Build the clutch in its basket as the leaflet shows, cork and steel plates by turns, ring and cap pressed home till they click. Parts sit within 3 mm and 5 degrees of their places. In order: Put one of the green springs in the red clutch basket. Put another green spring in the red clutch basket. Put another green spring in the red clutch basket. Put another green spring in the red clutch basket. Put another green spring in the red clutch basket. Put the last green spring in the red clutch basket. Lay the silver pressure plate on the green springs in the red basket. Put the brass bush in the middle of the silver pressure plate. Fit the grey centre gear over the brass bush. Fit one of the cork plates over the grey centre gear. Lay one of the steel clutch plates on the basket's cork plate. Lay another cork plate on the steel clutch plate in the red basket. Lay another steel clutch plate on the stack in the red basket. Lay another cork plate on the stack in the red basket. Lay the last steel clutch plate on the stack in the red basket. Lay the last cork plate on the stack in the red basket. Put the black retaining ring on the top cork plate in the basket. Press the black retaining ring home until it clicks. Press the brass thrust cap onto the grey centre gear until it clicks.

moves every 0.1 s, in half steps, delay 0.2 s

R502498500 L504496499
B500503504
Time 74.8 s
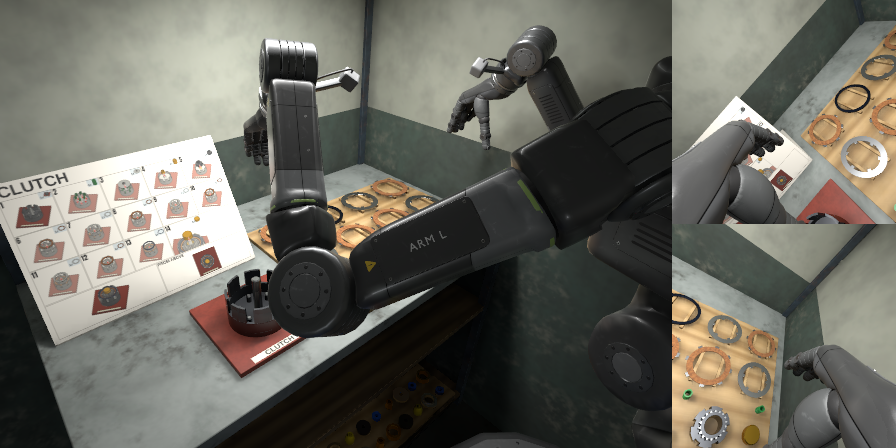C532 R577585479500600500459500591096t515488623i521606624m504606625r487607622l472604602e640593443 L478582422500600500541500409096t515512623i521394624m504394625r487393622l472396602e498583341

B499510513
B499520526
B498529540
L494502493 B496538552
B495546562
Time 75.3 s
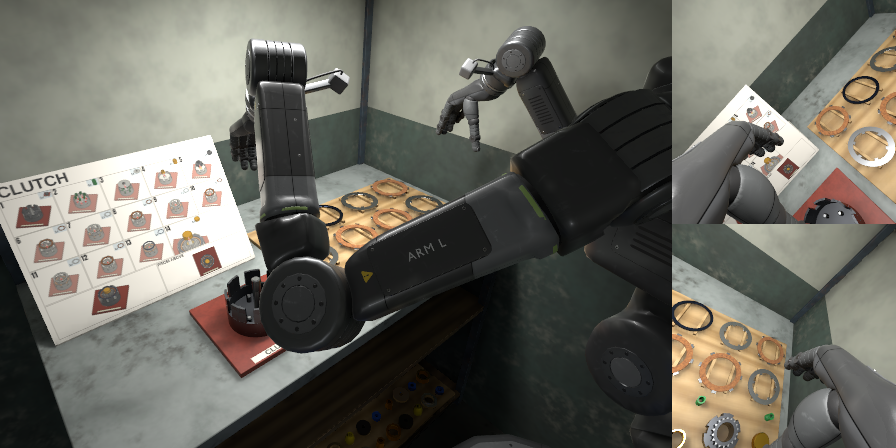C532 R567585475500600500455500589096t515488623i521606624m504606625r487607622l472604602e633593442 L471582413500600500545500411096t515512623i521394624m504394625r487393622l472396602e496582335

B494552569
B493556575
R503498497 B493557577
B493557578
B493555575
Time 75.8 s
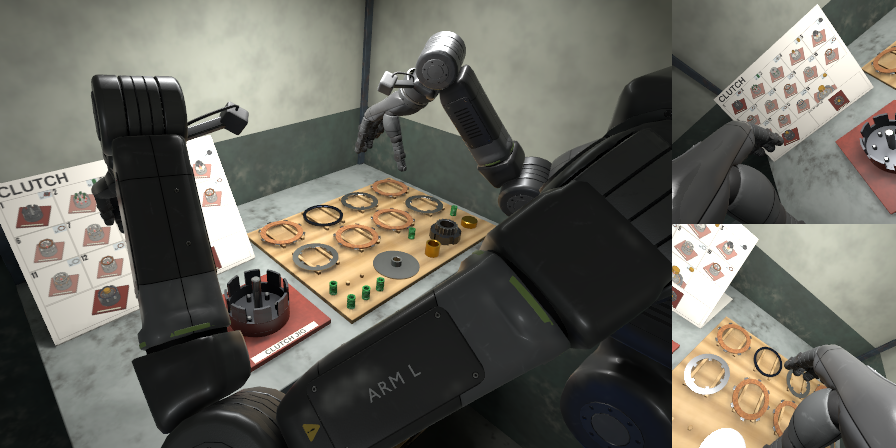C532 R519585443500600500434500575096t515488623i521606624m504606625r487607622l472604602e594593429 L440583360500600500565500424096t515512623i521394624m504394625r487393622l472396602e485583293

B494553571
B495548564
B496540555
B497532544
B498523531
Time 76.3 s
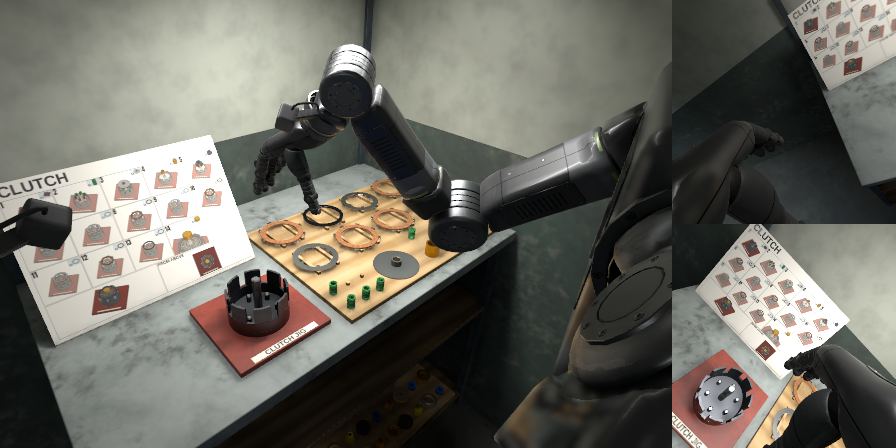C532 R479585398500600500417500556096t515488623i521606624m504606625r487607622l472604602e554593403 L424583298500600500583500444096t515512623i521394624m504394625r487393622l472396602e484583244

B499513517
hold
hold
hold
L500498498
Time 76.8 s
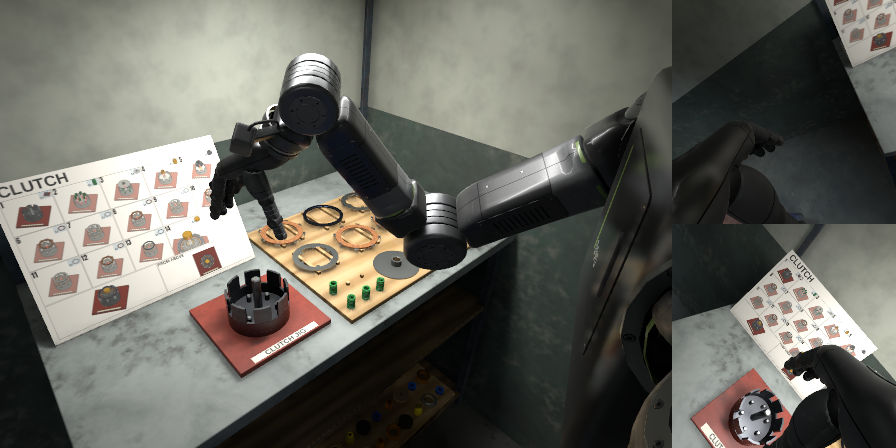C532 R469585383500600500413500550096t515488623i521606624m504606625r487607622l472604602e541593391 L423582279500600500587500450096t515512623i521394624m504394625r487393622l472396602e487583225

hold
hold
hold
hold
hold
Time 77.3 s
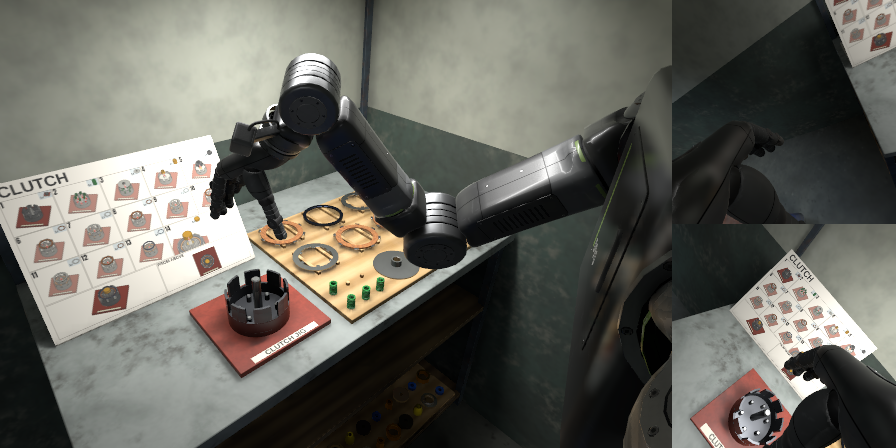C532 R469585383500600500413500550096t515488623i521606624m504606625r487607622l472604602e541593391 L422583279500600500587500450096t515512623i521394624m504394625r487393622l472396602e487583225

R502498500i499500500m500495500r500499500
Ri497500500m500471496r500482501l500495503 L502498500
Ri495500500m501446477r501452490l503467506
Ri495500500m502446460r502437461l507440489
Rm502467455r502454449l507441460
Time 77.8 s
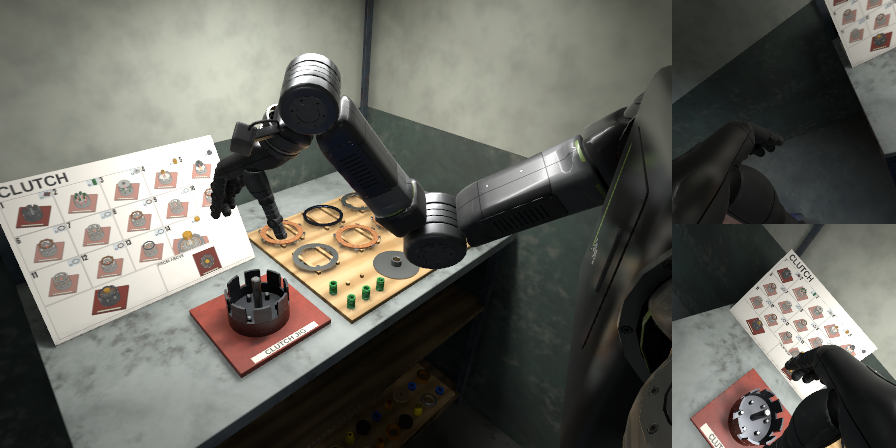C532 R469585383500600500413500550094t515488623i519606624m504589624r488596623l472602604e541593391 L422582279500600500587500450096t515512623i521394624m504394625r487393622l472396602e487583225

Rm501489470r502480458l502468454
Rm500499488r501497482l501494468
Rm500499496l501501491
Rr500501495l501501496
Rr500501496
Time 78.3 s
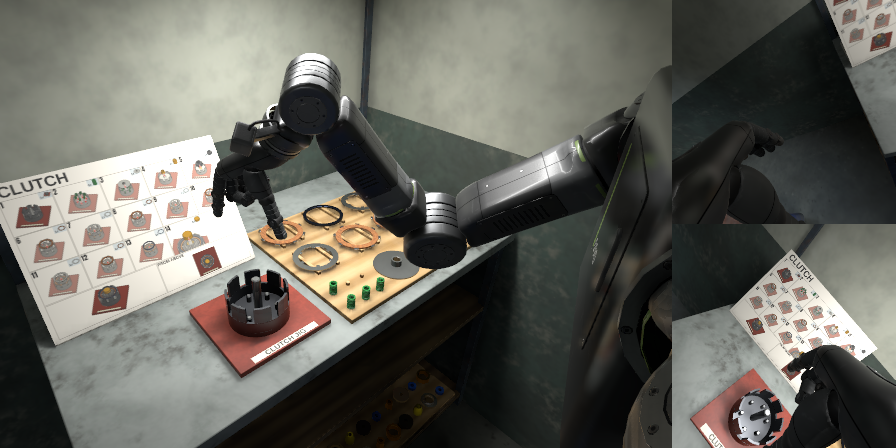C532 R469585383500600500413500550072t515488623i515605624m506544576r490540571l478539564e541593391 L422582279500600500587500450096t515512623i521394624m504394625r487393622l472396602e487583225

Rr500500498l500500498
Rr500500499l500500499
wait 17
R510508508502496501500t500501500i500496501e513504520 L504498518502502500500
R519522518507490503500t500506502i500488502e529508545 L505500538503506497500
R531540534511482504500t500511501i500483501e558512579 L506500568505512495500
